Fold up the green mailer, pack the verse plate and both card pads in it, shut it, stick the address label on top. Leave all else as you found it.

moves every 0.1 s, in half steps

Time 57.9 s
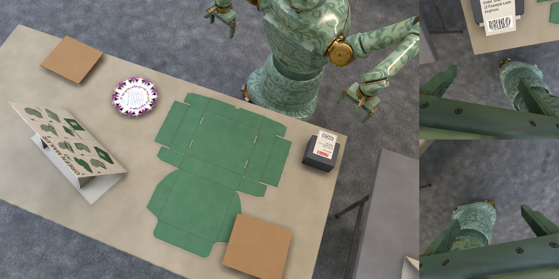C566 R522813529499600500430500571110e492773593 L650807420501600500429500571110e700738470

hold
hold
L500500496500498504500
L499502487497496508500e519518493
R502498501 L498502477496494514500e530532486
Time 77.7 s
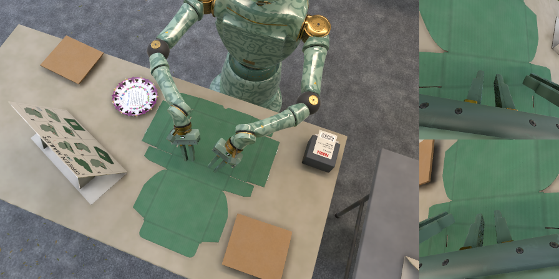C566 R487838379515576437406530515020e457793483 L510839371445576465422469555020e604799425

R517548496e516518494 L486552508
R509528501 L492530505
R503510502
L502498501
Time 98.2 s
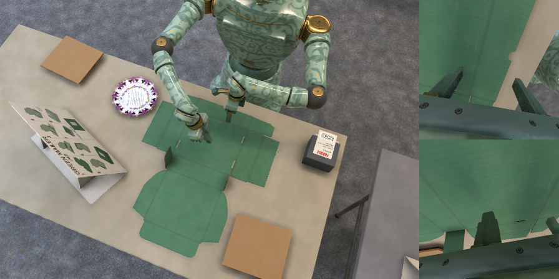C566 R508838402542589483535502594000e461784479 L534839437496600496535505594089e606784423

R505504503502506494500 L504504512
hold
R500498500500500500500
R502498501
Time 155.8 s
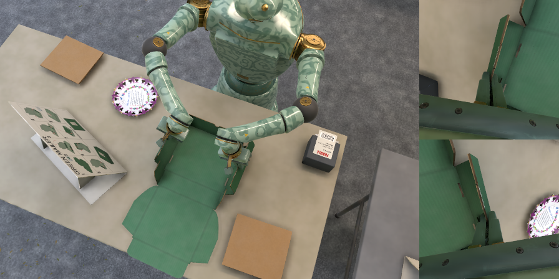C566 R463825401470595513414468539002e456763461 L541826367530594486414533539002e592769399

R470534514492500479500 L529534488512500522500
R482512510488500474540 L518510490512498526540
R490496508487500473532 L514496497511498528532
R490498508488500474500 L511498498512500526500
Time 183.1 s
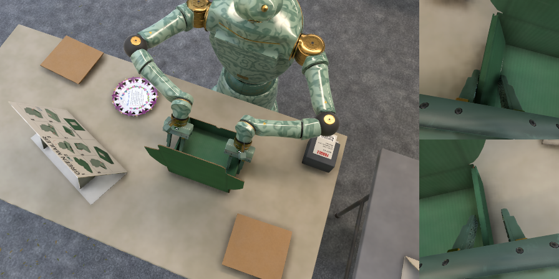C566 R470839393480584449407500536044e437776475 L532843370480584450407500537031e616789397

L501526503500500500465
L502516501
L504512500
hold
hold
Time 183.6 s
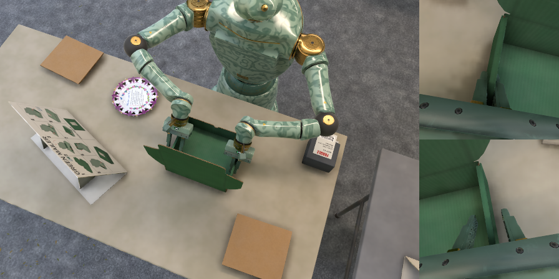C566 R470839393480584449407500536044e437777475 L532844370480584449407500537008e616791398

hold
L502524501500500500508
L502534501
L502540501502500501508
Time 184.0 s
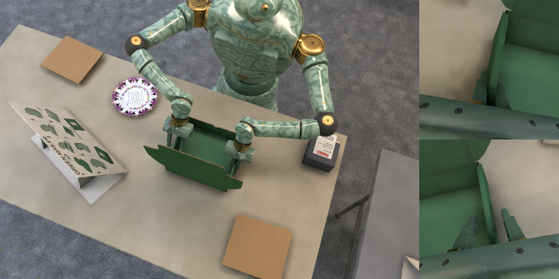C566 R470839393480584449407500536044e437777475 L532847370480583449407500537009e615792398

L502538501
L502532501503500499508
hold
hold
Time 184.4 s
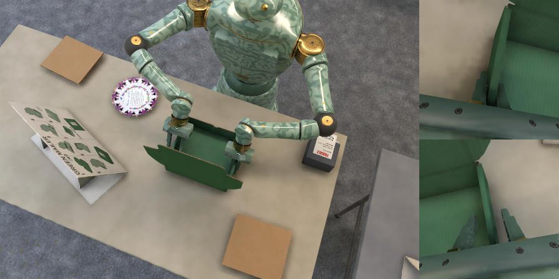C566 R470839393480584449407500536044e437777475 L533848370480585450407500537009e615793398

hold
L501524498
L501524498497502501509
L501526498
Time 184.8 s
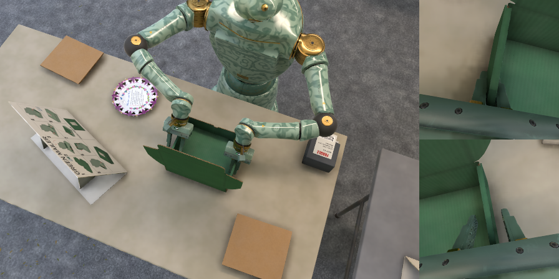C566 R470839393480584449407500536044e437777475 L533848370481585450407501537009e615793398

L501528498
L501530498
L501532498
L501532498
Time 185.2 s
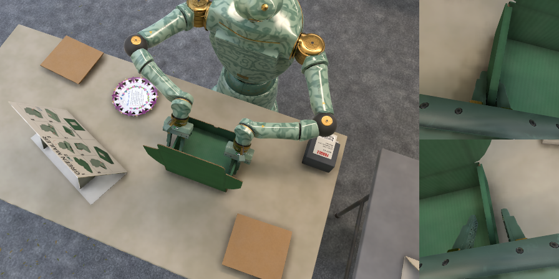C566 R470838393480584449407500536044e437777475 L533849371481585451407501537010e615793398

hold
hold
L502532497495500504500
L502526497495500504490
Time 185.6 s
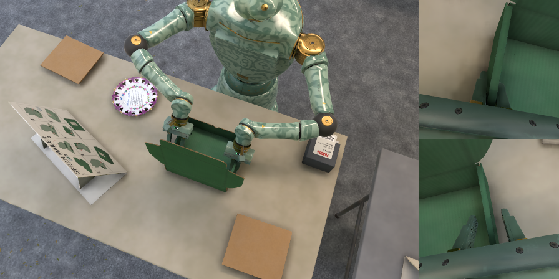C566 R470839393480584449407500536044e437777475 L533849371480585452407500537009e615793398

L502510497
L499492497494500501516
L499484497
L501476498495502504523
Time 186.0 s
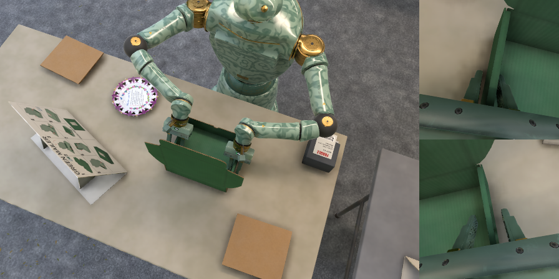C566 R470839393480584449407500536044e437777475 L533847370480585450407500537040e615792398

L502466501
L500460500
L499474502
hold
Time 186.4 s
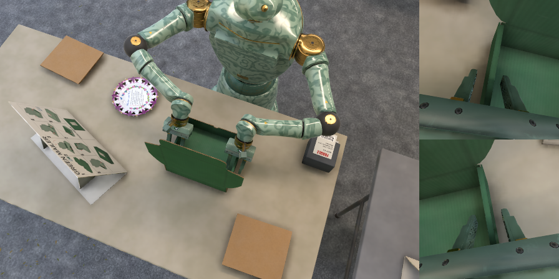C566 R470839393480584449407500536044e437777475 L533841370479584450407499538044e617789398

hold
L500500500
hold
hold
L500498500
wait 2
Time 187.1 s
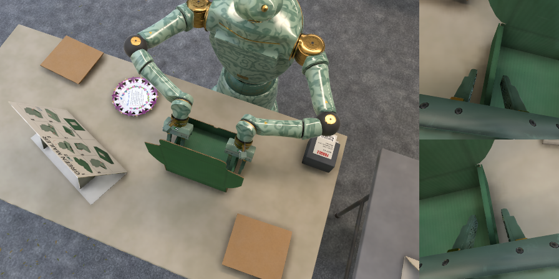C566 R470839393480584449407500536044e437777475 L533840370479584450407500538044e616789398

L499496502
R502494501 L499484502
R502488501500502500497 L502468501500500500496
R502476501 L503442499499502497500
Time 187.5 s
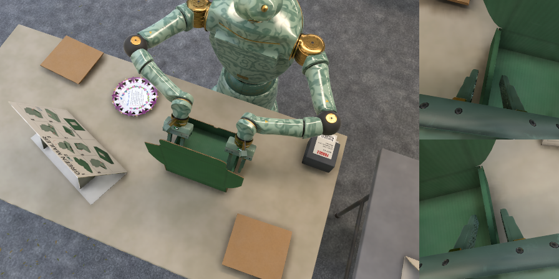C566 R470837393480584449407500537041e437776475 L533836370479584450407500538040e617787397

R499468502500500500500 L505424496496506495500
R499462502 L516432482488518485500e509456501
R499462502 L530452464481530474500
R501462503 L538472448479534470500
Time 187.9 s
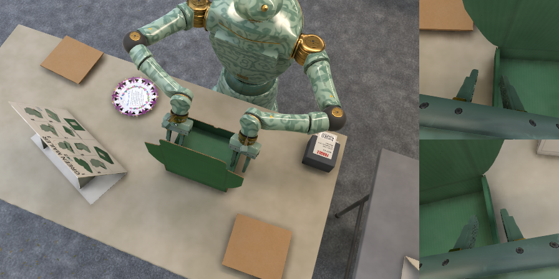C566 R470829393480584449407500537041e437772476 L537823365482581445416516551040e619779398

R497462508 L539488442478536472500
R497466517 L540500440476536471500
R495470523 L537504441476536471500
R492474528 L536508443477536469500
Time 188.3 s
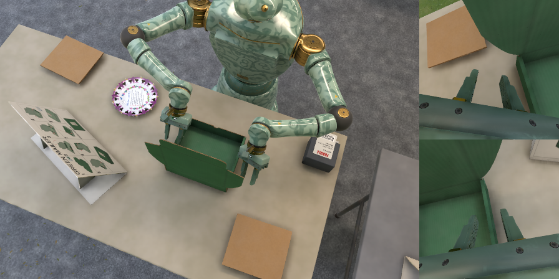C566 R470823396480584449407500537041e435768479 L544823353483576437435539565040e625781399

R492478531 L535512441477536469500
R492482535 L536514440474536470500
R492484535 L536514440476536471500
R489484536 L535514441476538471500
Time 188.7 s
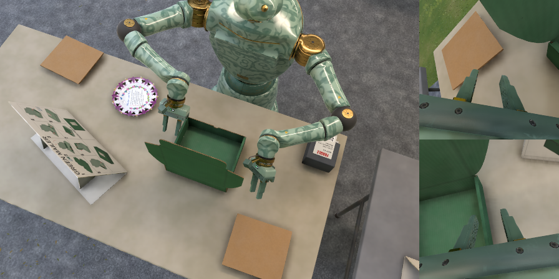C566 R468819404480584449407500537041e432766485 L552826339482568429469564570040e630784400

R489486536 L534514443476538471500e528504508
R488488537 L532514442476538471500
R489490536 L532512442476536471500
R490490531 L530510448478532474500
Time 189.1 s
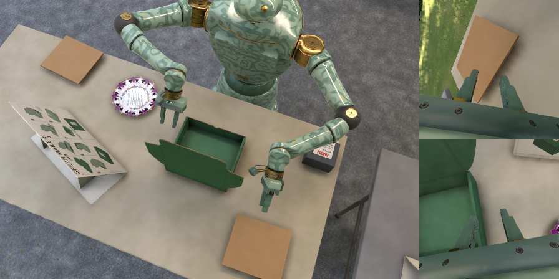C566 R465816411480584449407500537041e428765491 L559830327477561424503578562040e635785402

R492490528 L528508456481528478500
R493494522 L518504468486520484500
R496496514 L512502481492512490500
L505498492
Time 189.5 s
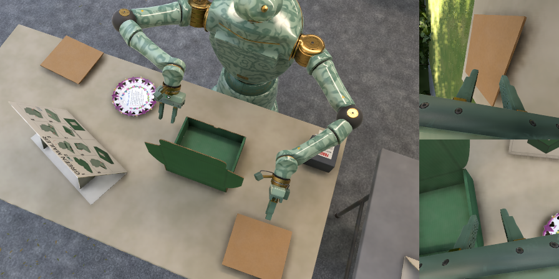C566 R464815415480584449407500537041e426764496 L562831321473557423519582554040e637786402

L503498499498502499500
L499498502
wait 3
R499498502
R501496503
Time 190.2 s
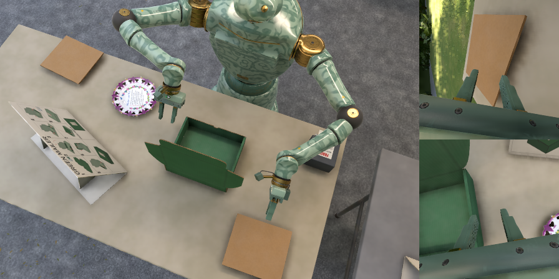C566 R464815415480584449407500537041e426764496 L562831321473557423520582554040e637786403

hold
hold
R500498500
hold
L501512498
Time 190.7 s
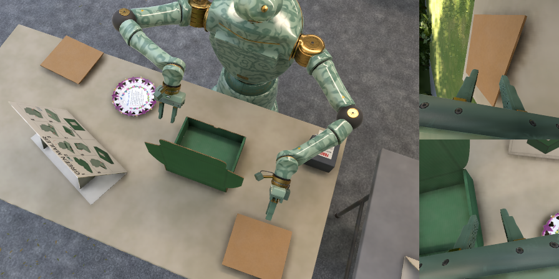C566 R464815415480584449407500537041e426764496 L562831320472557423520582554040e637786403

L501536491
L501554487
L500556486502500501500
L497546486
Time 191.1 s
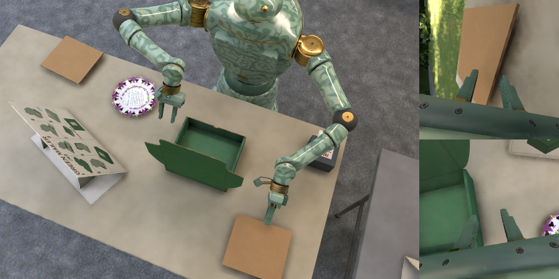C566 R464815415480584449407500537041e426764496 L562841317472558423519582554040e634791402

L495528482
L492514479
L492504476
L493492481500500500487e480490494
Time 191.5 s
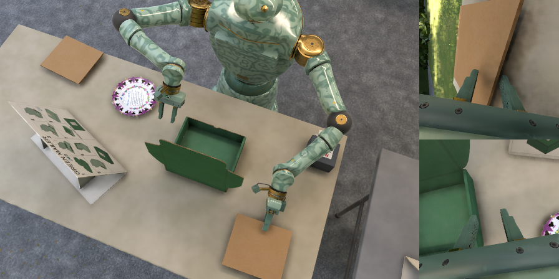C566 R464815415480584449407500537041e426764496 L561845313472558423519582554040e629793401

L498476492
L499458497500500500490
L499444497500500500500
L495434490500500500482
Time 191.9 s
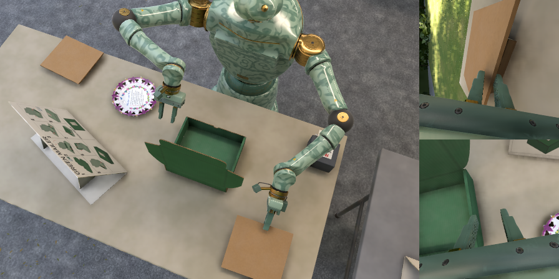C566 R464815415480584449407500537041e427764496 L560835311472558423519582554010e629789400

L492432483
L491436480
L492434483
L496446491
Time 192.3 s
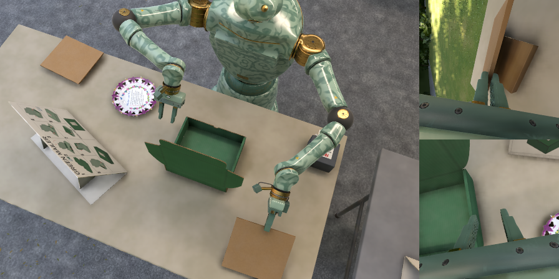C566 R464815415480584449407500537041e427764496 L559822307472558423519582554006e627783399

L499468497
hold
hold
hold
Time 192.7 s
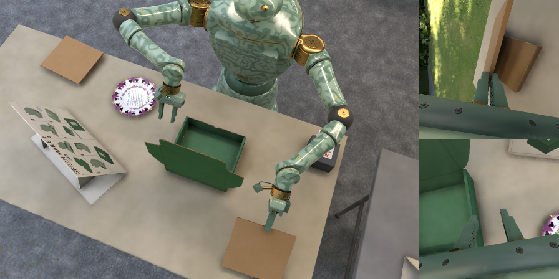C566 R464815415480584449407500537041e427764496 L559820307473558423519581555006e626781399

L506488513
L513476527e531482508
L525454547e553474517
L535440565e568474524
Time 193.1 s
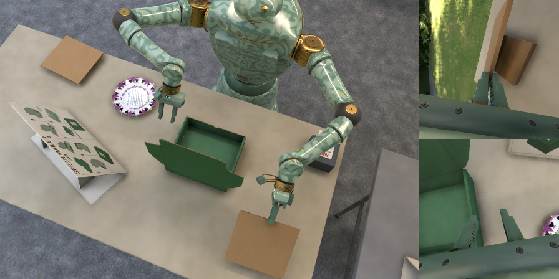C566 R464815415480584449407500537041e426764496 L562813314473558423519582554006e632778401

L541428573e574470533
L544426577500502500500e572472536
L544424580e568476538
L544426580500500500500e564480541
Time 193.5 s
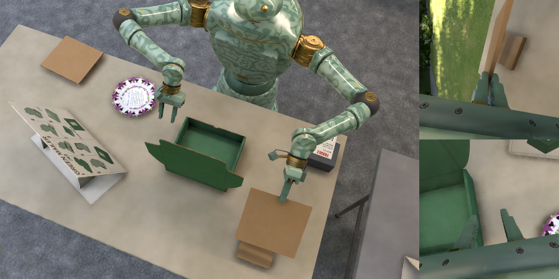C566 R464815415480584449407500537041e426764496 L571798330472557423519582554006e647773408

L544424577e557482541
L544420577500500500500e550478541
L542420579
L541422578497502501500
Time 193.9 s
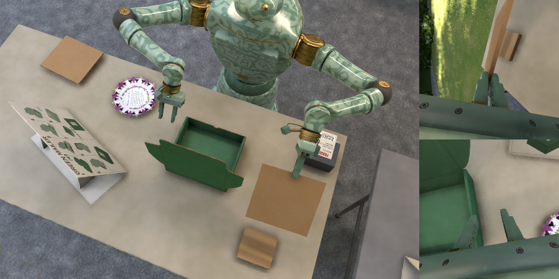C566 R464815415480584449407500537041e427764496 L580782347472557423519582553006e659769417

L539422577
L538420578
L529420582497500501500
L512426586
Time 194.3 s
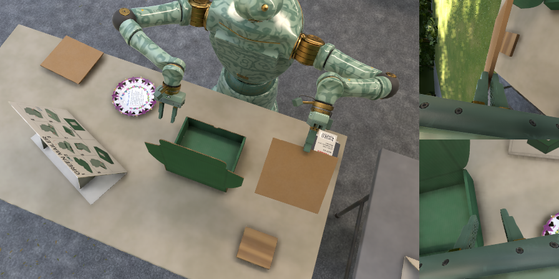C566 R464815415480584449407500537041e427764496 L587766363471554421519584551006e665767424

L480452584497502501500
L446480582
L421510569499502502500e457454475
L408534556e443452466
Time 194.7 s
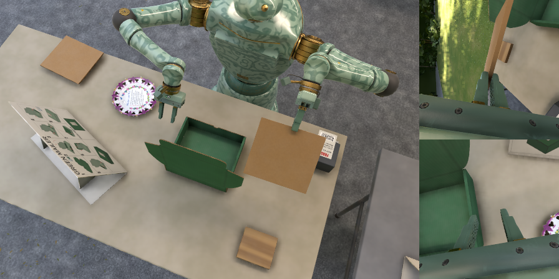C566 R464815415480584449407500537041e427764496 L575764379470553421518585550006e661760422

L405548546497502501500e429452462
L407554543
L407556543
L407558543499502502500
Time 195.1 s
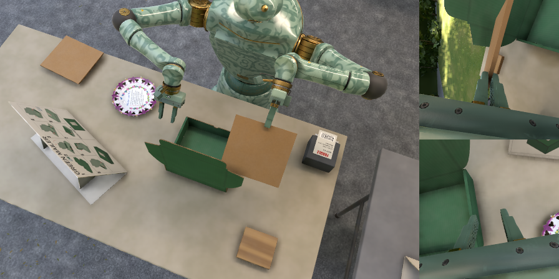C566 R464815415480584449407500537041e427764496 L555775387470552420518586548006e644750414

L407558543496502502500
L409558542
L411560543
L412560546499502502500
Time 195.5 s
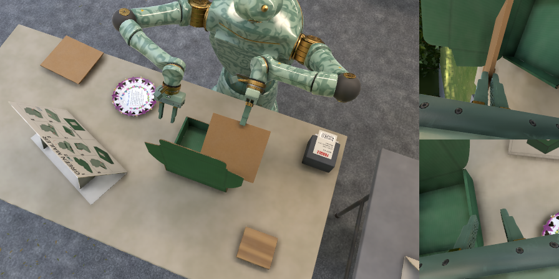C566 R464815415480584449407500537041e427764496 L536788395469550419518587546006e619744408

L412560546
L415558545497502501500
L423554544
L433546538499502502500
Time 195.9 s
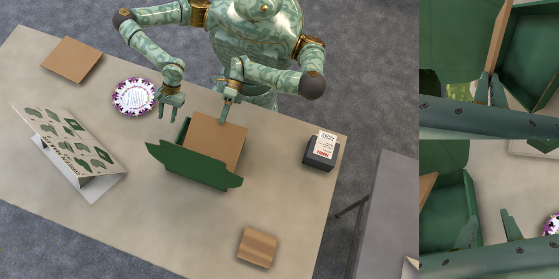C566 R464815415480584449407500537041e427764496 L520799403468548418518588544006e591743409

L454532528499500502500
L472518518499500502500
L489506507
L496500502
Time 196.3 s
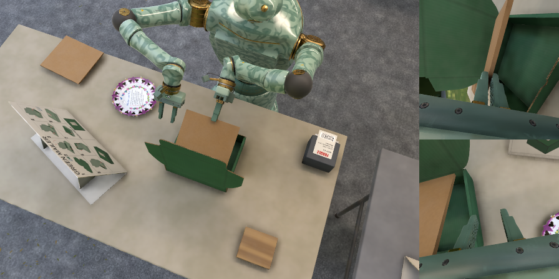C566 R464815415480584449407500537041e427764496 L513804407467547418517588544006e580745411

hold
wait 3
L503498499
hold
hold
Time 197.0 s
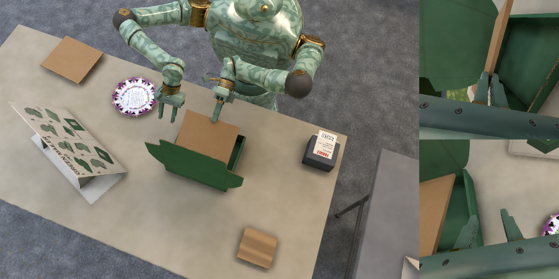C566 R464815415480584449407500537041e426764496 L513804407467547418517588544006e581745411

hold
L500532496
L499568487497500501500
L496584483e474564481
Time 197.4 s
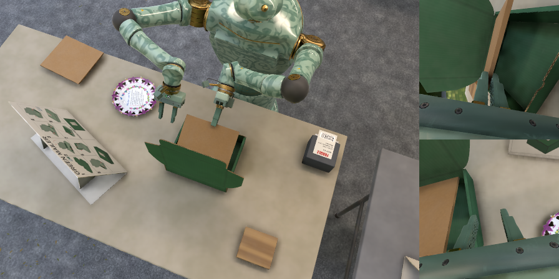C566 R464815415480584449407500537041e426764496 L512813405467546418517589543006e578749410

L497580486497500501500
L499570490494500501500
L498560492493500503500
L497546493493500503500
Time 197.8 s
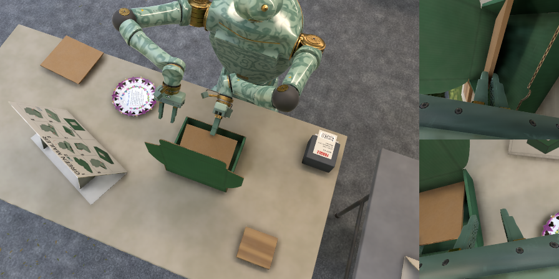C566 R464815415480584449407500537041e427764496 L512827402467543416516590540006e573761408

L497538493497500501510
L499522494510500495500
L499510494528500489517
L499502494536502487500
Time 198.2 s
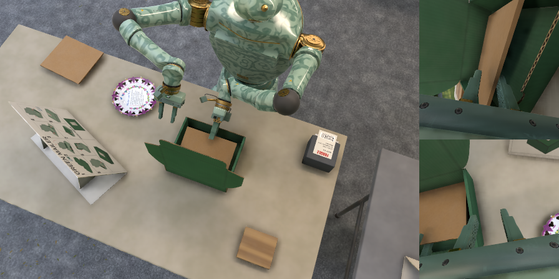C566 R464815415480584449407500537041e427764496 L511832401469554421520584550028e575765406

L498502496537502486512
L496502495537502486500
L497504493536500487514
L498506492536500487500
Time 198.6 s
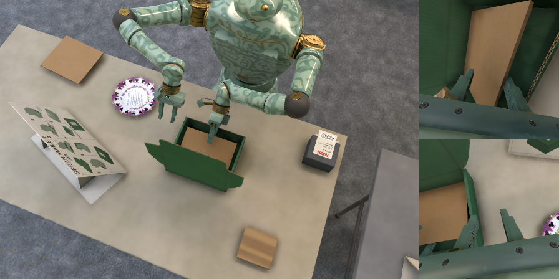C566 R464815415480584449407500537041e427764496 L511833400476575439528566570054e583764403

L496510491536500485515
L494512491535502486500
L495516490536502487515
L496520488535500486500
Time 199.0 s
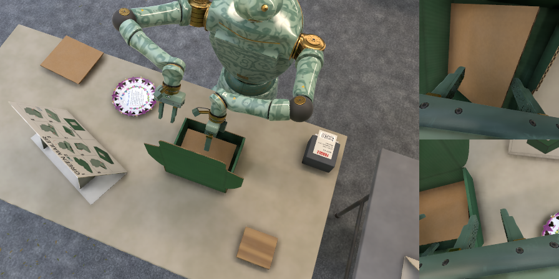C566 R464815415480584449407500537041e427764496 L510836397484591462534542585084e586768401

L496526488535500486508
L495534492535502486500
L499542497535502486500
L502542504531500489500
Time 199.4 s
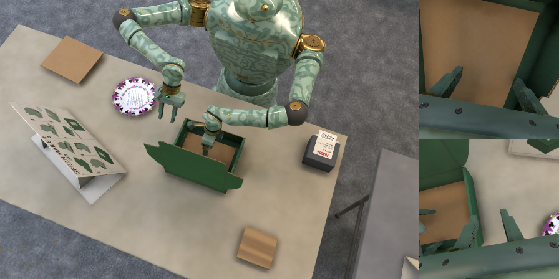C566 R464815415480584449407500537041e427764496 L509844396494599486537515592092e584775401

L504536509525500490500
L504522509515500495500
hold
L502498501500500500500
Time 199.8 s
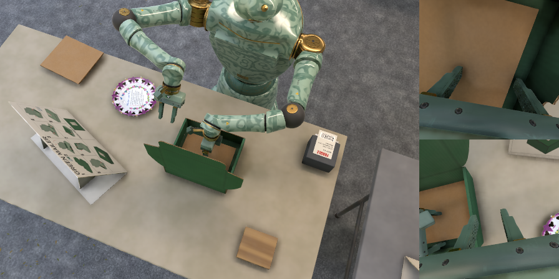C566 R464815415480584449407500537041e427764496 L510848397498600495537505593092e582779401

hold
hold
R498504511504500505500 L502490501
R496510521511502512497 L502478501
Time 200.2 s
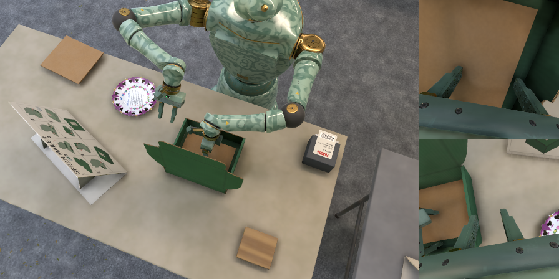C566 R463816416478584451407497537041e427764496 L510847397498600495537505593092e582779401

R493518538519502522500 L502460501
R487526554527502529496 L501442503
R484530563531502534500 L501420503
R484532566532504535496 L503404507
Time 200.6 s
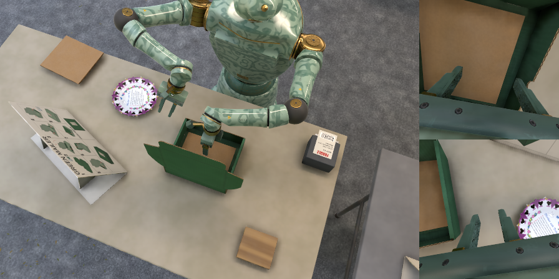C566 R460821427459585468411471535030e430759492 L510834397498600495537505593092e583772401

R484530566534504536500 L519406522
R483530568534504536496 L539418539
R483528568534504536500 L557440555
R485526569535504539500 L570458568
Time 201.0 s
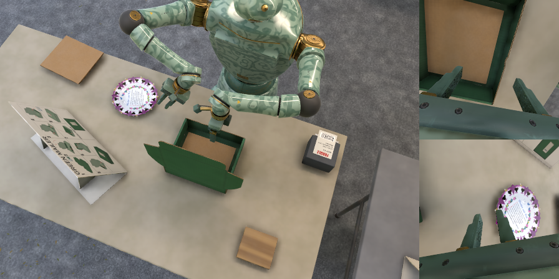C566 R457828441438577488423442527026e437753484 L518818406497600495537506593092e590760402

R486526567535504539500 L577472572
R485524564534504536500 L577480572e558458506
R486520560530504531500 L570486568e551464509
R489516552525504528497 L562490558e544472509
